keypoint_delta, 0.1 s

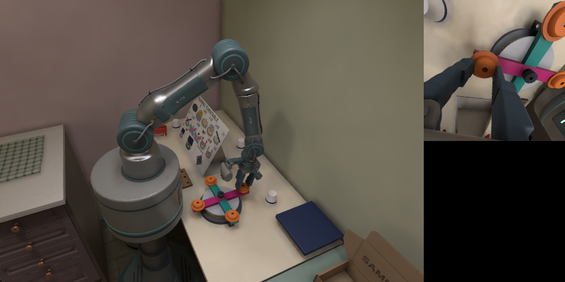R 125 920 865, -18 98 4, -90 -15 -42, 40. Base. Camera 1022, 0 61 79, 100 0 0

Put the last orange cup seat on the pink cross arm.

R500508501495499497505500502 B500500500
